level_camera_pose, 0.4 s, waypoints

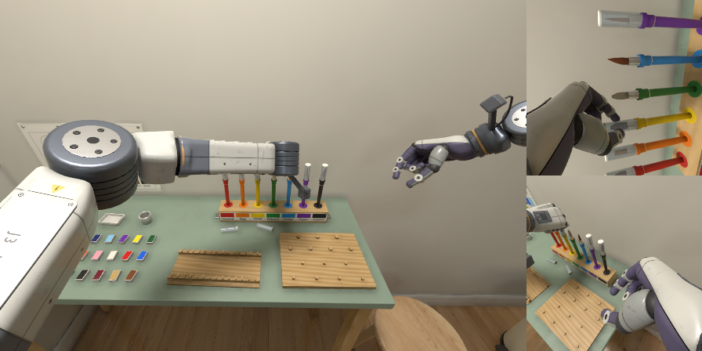R 340 295 442, -57 79 -24, -29 8 95, 13, tips 15 27 125, 15 67 126, 6 43 74, -10 40 66, -21 39 59. L -13 363 587, -61 67 43, -51 8 -85, 2, tips 14 -35 123, 16 -61 125, 7 -45 62, -10 -43 56, -22 -42 51. Base. Camera 558, 0 55 84, 100 0 0
R585574361443579476471508595013t500500500i500500500m500500500r500500500l500500500 L497591397439567543449508415002t500500500i500500500m500500500r500500500l500500500 B500500500

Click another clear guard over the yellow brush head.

R585574361443579475471508595013 L497591397439567543449508415004t500502500i500498500r499500500
